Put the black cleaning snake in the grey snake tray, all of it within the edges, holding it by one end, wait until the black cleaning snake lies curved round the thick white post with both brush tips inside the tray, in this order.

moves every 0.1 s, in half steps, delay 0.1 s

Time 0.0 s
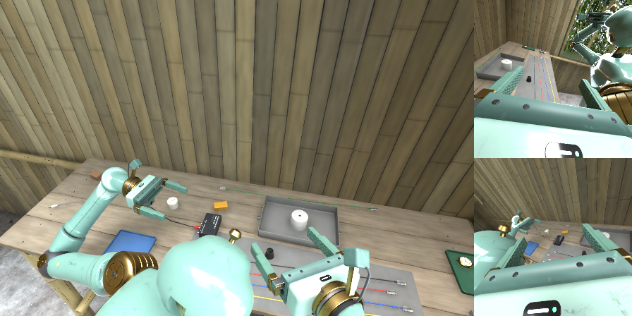C538 R520607329463521590593510536110e593645277 L455644386593507463463493407110e364682363

hold
R500498498
R498494498e501492490
R498488498e501486480
R497482496e499482478 Le495488491
R497478496e499480478 L500502498e494484489
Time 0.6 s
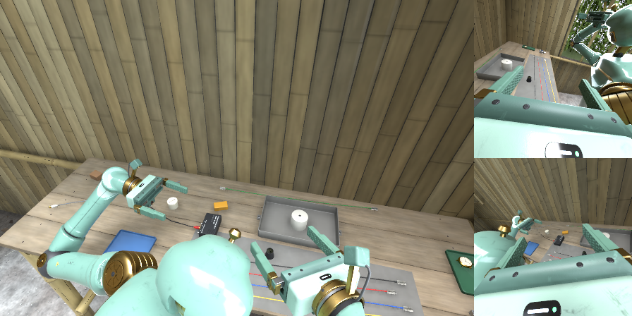C538 R520605328463521590593510536110e593643274 L456644386593507463463494407110e364681362

R498476498e497476476 Le492482487
R500470498e495474477 Le492478487
R500466498502500500500e494470475 Le490472487
R500462498e493468477 Le490472487
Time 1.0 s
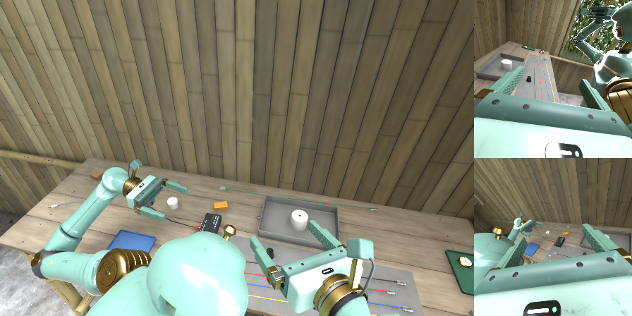C538 R520601328463521590593510536110e593638271 L456644386592507463463493407110e363678360

R500460498e491464477 L500502500e492472485
R500456498e490460475 L498500498e490464483
R498456498e491460477 Le490466485
R500456500e489460479 Le492470489
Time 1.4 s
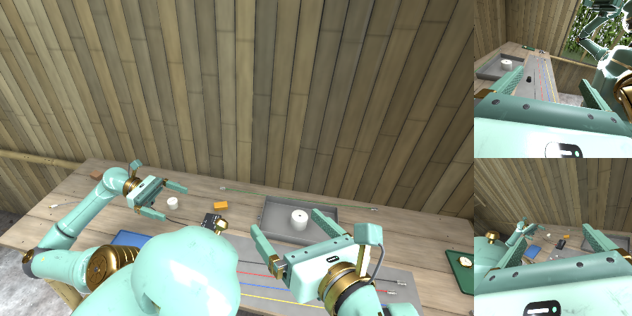C538 R519591328463521590593509536110e590629265 L455644386592507463463494407110e360670357

R502454500e489458479 Le492466489
R502456498e489460479 L500500498e490462489
R500458498e489462481 Le490464489
R500458502e489460481 Le493464491
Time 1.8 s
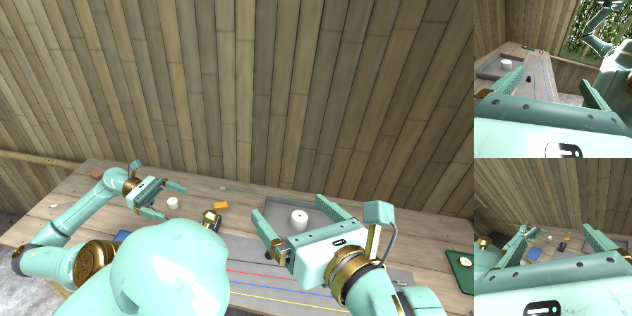C538 R520582328462521590593510536110e588621260 L455644386592507463463493407110e358663355

R500458502e489458479 L500500498e493462491
R502460498e491460479 Le493460493
R502462498e491464481 Le493464495
R502464500e492464485 Le495466495
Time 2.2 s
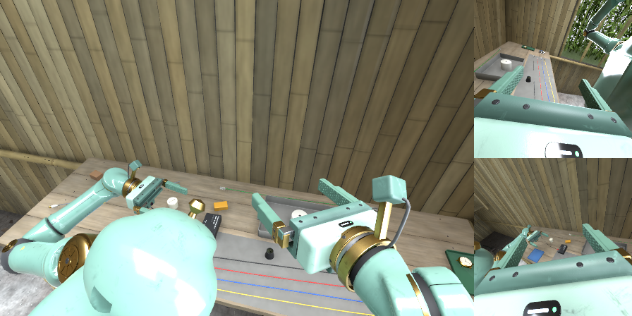C538 R520574328462521590593510536110e587614257 L455644386593507463463494407110e357657353

R500468502e492468483 L498498500e495466495
R500472500e492470485 Le495468497
R500478500e494476487 Le498476498
R502482500e496480488
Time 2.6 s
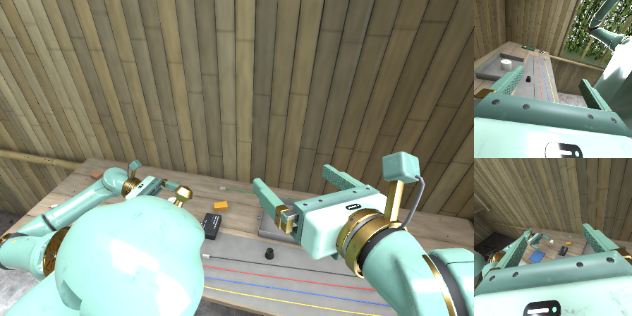C538 R520567328462521590593510537110e585608254 L455644386593507463463494407110e356650353

R502486502e497484492 Le498488498
R502492500 L500498498
hold
hold
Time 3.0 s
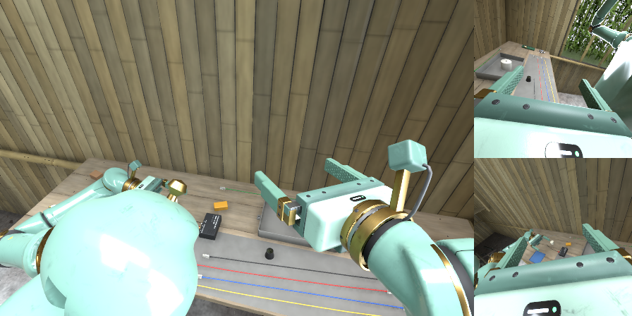C538 R520565328462521590593510536110e584605252 L455644386593507463463494407110e356647352

hold
hold
L506510499501498504500
L514526502503496510485
L527554504507492517500
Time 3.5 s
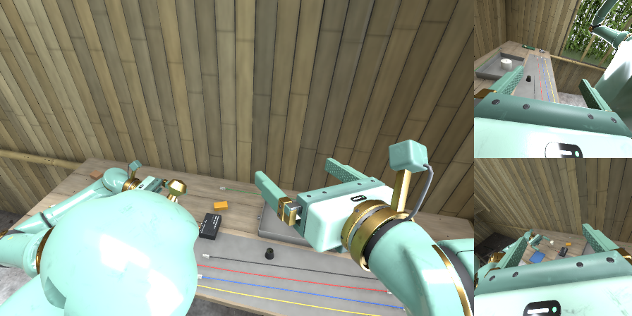C538 R520565328462521590593510536110e584605252 L456646386593509464464493407110e356647353

L537578503509488523465
L544596500510484529500
L546604497511482533475
L547610491513482535500e506468542
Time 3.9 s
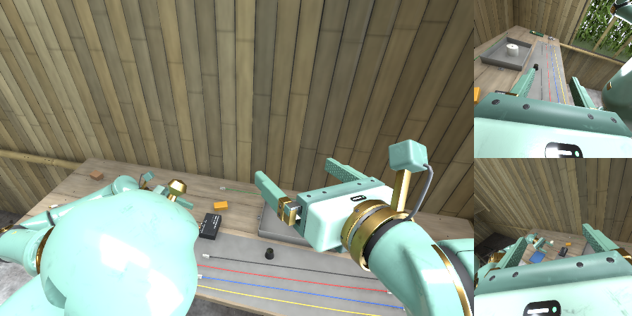C538 R520565328462521590593510536110e584605252 L463660387593524471472494404068e357646355

L544608486513482535493e512456559
L538596480510484531500e518452568
L529584480510484525500
L525570480509488521500e533470564
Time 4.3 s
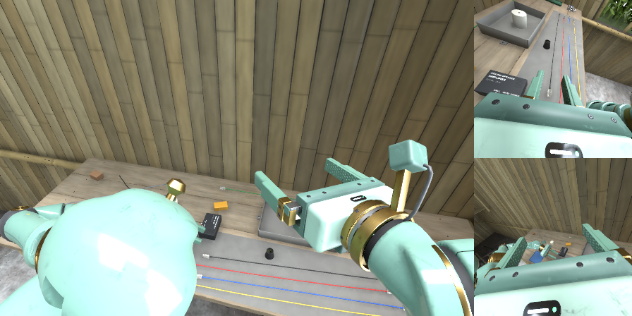C538 R520565328462521590593510536110e584605252 L474684384586549487487497401036e361636371

L521560479506492515500e527522522
L518550483503494510500e517556490
L512536488503496506500e512552482
L507520493
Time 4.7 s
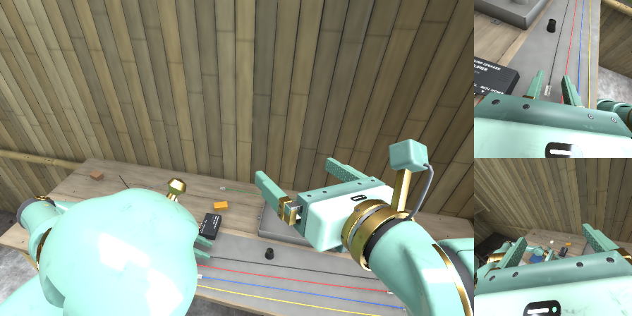C538 R520565328462521590593510536110e584605252 L478696380582557494493500400036e365643372

hold
hold
L500498500
hold
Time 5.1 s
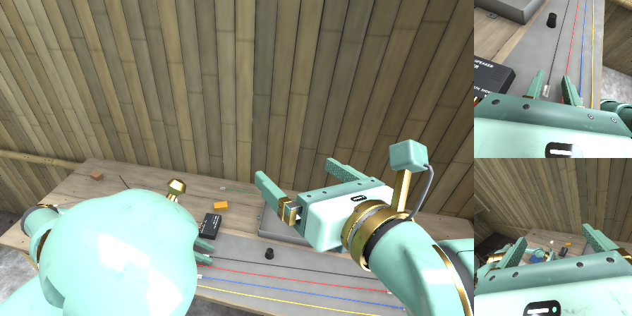C538 R520565328462521590593510536110e584605252 L479698380582558494493500400036e366645371

L502500500
L506502499
L510504499
L510506499
L510504501
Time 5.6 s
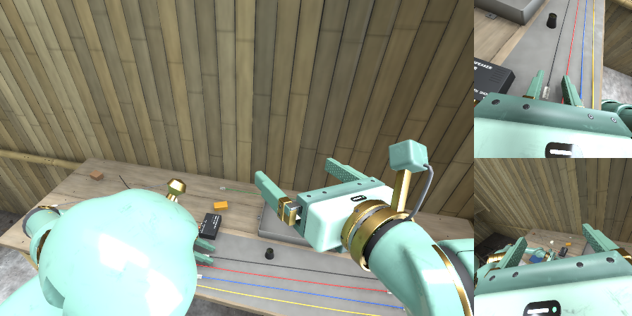C538 R520565328462521590593510536110e584605252 L480699380582557495493500400036e366647371

L510504501
L510504501
L510506501
L510504501
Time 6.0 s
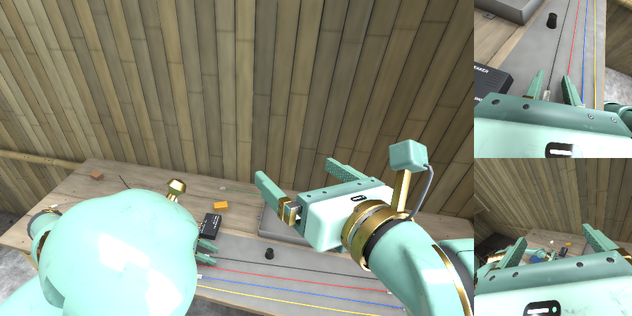C538 R520565328462521590593510536110e584605252 L482700380582558495493500400036e369651370

L510504499
L510504501
L510506499
L508506499
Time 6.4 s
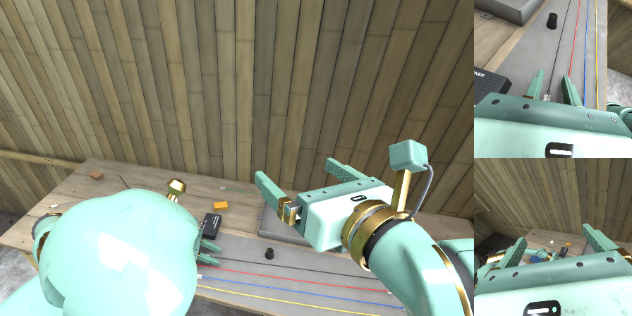C538 R520565328462521590593510536110e584605252 L484701380582558495493500400036e370653370

L504508499
L500510500
L500510500
L500500500
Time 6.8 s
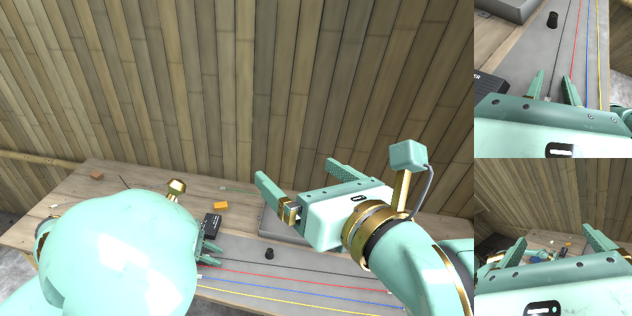C538 R520565328462521590593510536110e584605252 L486702380582557495493500400035e371655370

hold
hold
hold
hold
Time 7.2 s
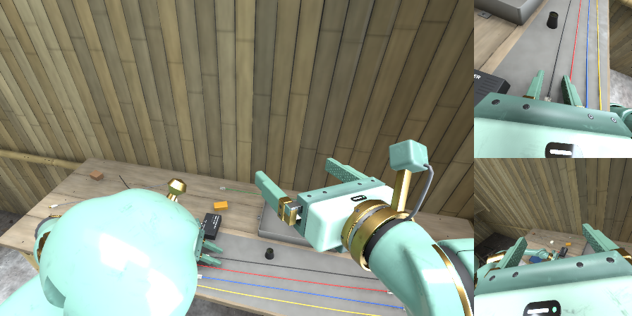C538 R520565328462521590593510536110e584605252 L486702380582557495493500400036e371655370

hold
L500498500500500500464
hold
hold
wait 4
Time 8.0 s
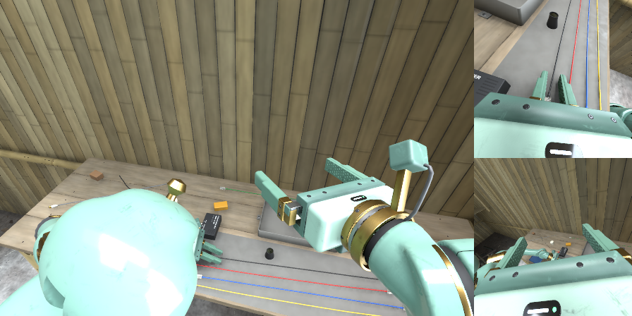C538 R520565328462521590593510536110e584605252 L486702380582557495493500400002e371655370

hold
hold
hold
L504490501
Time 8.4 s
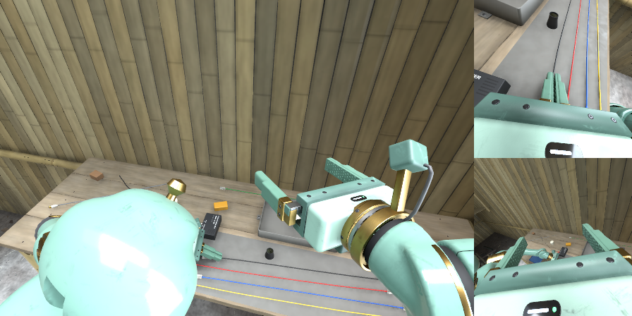C538 R520565328462521590593510536110e584605252 L486702380582557495493500400002e371655370

L508476503
L519454505
L528436510
L538418511
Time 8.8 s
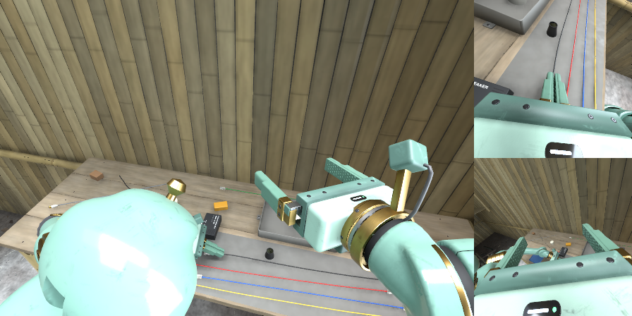C538 R520565328462521590593510536110e584605252 L489694382582558495494500400002e373654372

L544406510
L548398509500498500500
L549398507
L549398505500496498500
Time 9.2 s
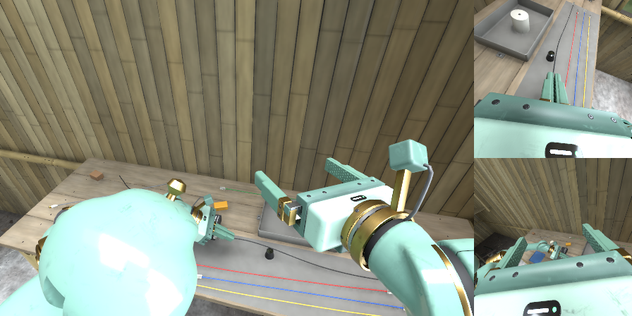C538 R520565328462521590593510536110e584605252 L499673383581558496495500400002e383654381

L549398503500496500500
L549398503500496500500
L551398503500496500500
L551398501500496500500
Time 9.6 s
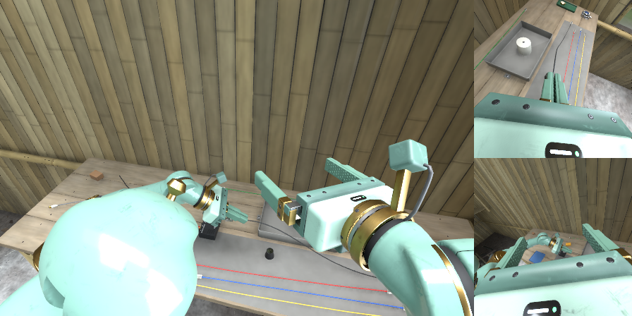C538 R520565328462521590593510536110e584605252 L507655384582558498498500400002e395654388

L549396501500496500500
L546396499500494500500
L546396499
L548396499502496500500
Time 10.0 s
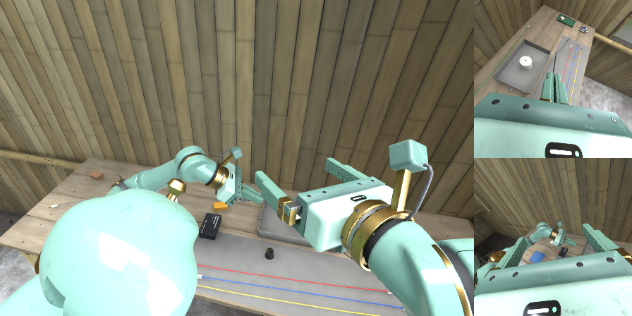C538 R520565328462521590593510536110e584605252 L519631384581558501502499400002e419643399

L546396499502494500500
L544396498
L542396498500496498500
L542394498500494500500
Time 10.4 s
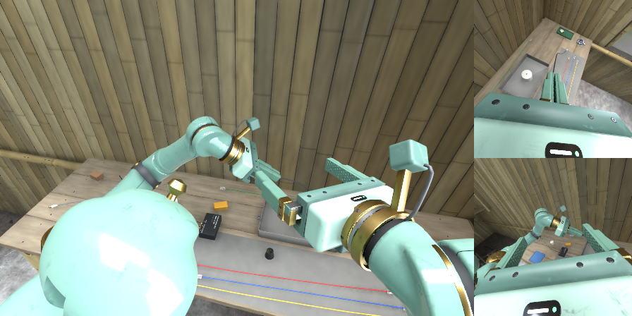C538 R520565328462521590593510536110e584605252 L527612384581558503505499400002e432631403

L542394498e568416494
L538394499502494500500e563414487
L536394499502490498500
L532392499502486498500
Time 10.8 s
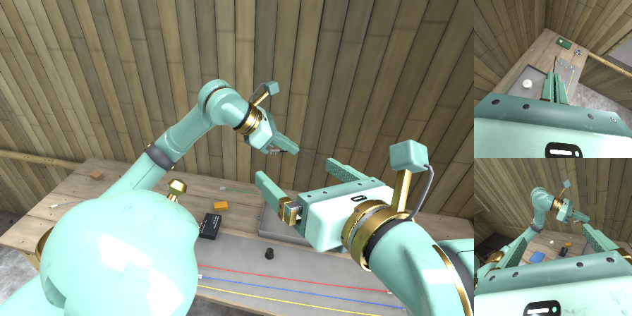C538 R521565328462521590593510536110e584605252 L536590384580559507509499400002e446613402

L528390500500486500500
L520390501500484500500
L511388505500480500500e516388457
L494390513500474500500
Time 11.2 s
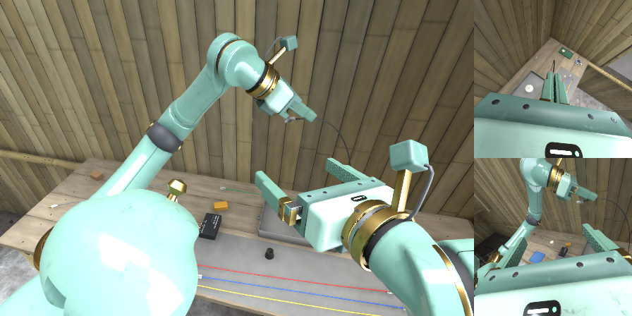C538 R521565328462521590593510536110e584605252 L541568384579560515519499402002e454592395

L475394520500468500500
L448414530500464502500e465414465
L425438539500464502500e447434481
L412464547500468502500
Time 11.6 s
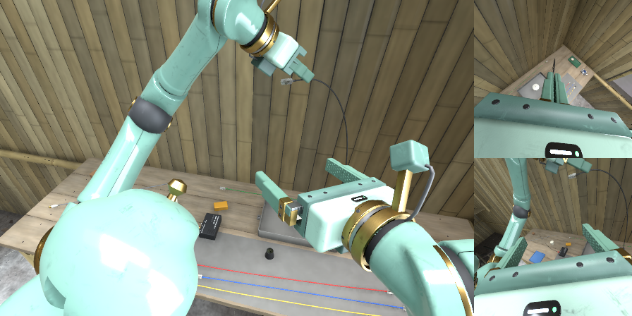C538 R521565328462521590593510536110e584605252 L532547389572561534544499410002e448569386

L410486547500474502500
L418500546500478502500
L427506541500484502500e437496515
L437508537498488502500e441500512
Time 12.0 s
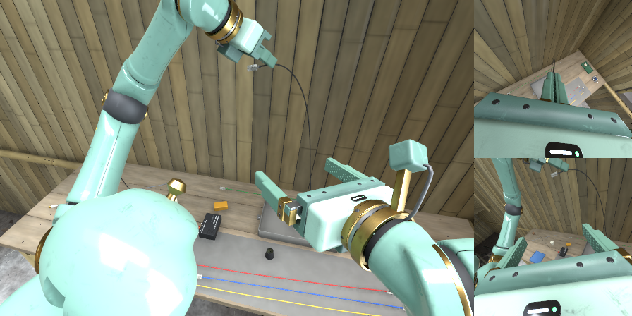C538 R520565328462521590593510537110e584605252 L516546398565561544557499418002e438567388

L442506535498490502500
L452506531500492502500
L461506526500494502500
L471504520
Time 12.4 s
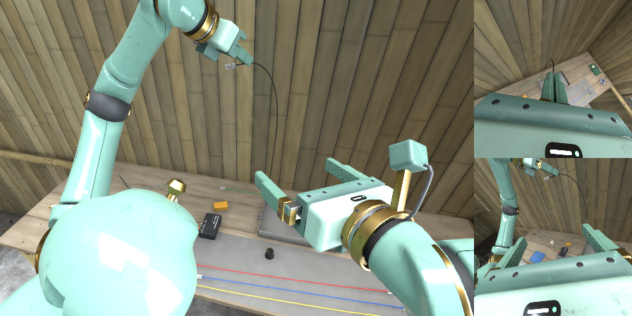C538 R520565328462521590593510536110e584605252 L504547405562562548562499422002e426568391

L476502516500498500500
L483502510500498500500
L489500508
hold
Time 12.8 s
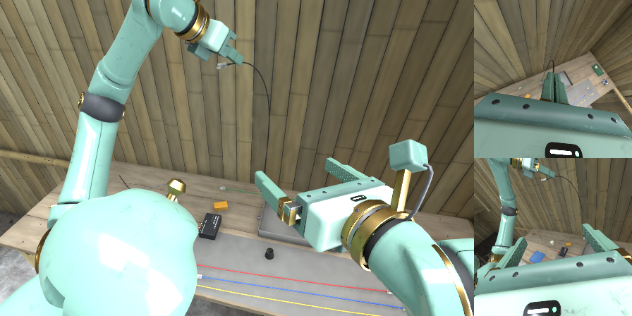C538 R520565328462521590593510536110e584605252 L501548408561562549563499422002e423569392

hold
L500500498
hold
hold
